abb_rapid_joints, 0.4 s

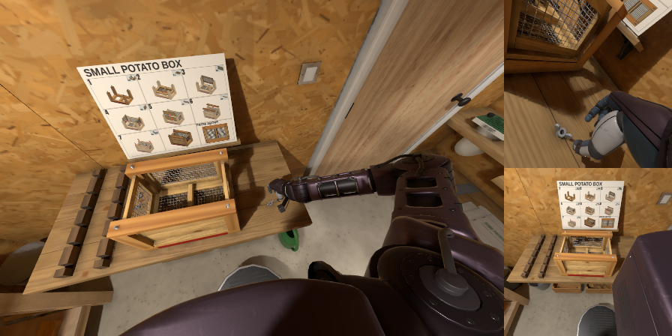R joints 63 56 -113 111 9 -37 78, 413 -171 63, -1 0 -100, 91 41 -1, 20, tips 12 16 104, 13 62 105, 6 37 63, -8 34 56, -18 33 50. Torso joints 872. Base. Head -11 54. Camera 122 -18 703, 57 -11 -81, -20 -98 0
MoveAbsJ [62.5,56.2,-113.3,110.7,8.5,-37.1,77.8], vmax, fine, tool0;
g_MoveTo 20.3;
Set_thumb [12.2,16.4,104.2];
Set_index [12.9,61.8,104.7];
Set_middle [5.7,36.7,62.6];
Set_ring [-8.1,33.7,55.8];
Set_little [-17.6,33.2,50.3];
Set_torso [872.3];
Set_base [0.0,0.0,0.0];
Set_head [-11.4,54.4];

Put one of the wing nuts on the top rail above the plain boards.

MoveAbsJ [60.3,55.2,-112.3,110.0,5.6,-38.7,78.8], vmax, fine, tool0;
Set_thumb [12.7,15.8,104.3];
Set_index [12.9,61.9,104.7];
Set_middle [5.7,36.7,62.2];
Set_little [-17.4,33.2,50.4];
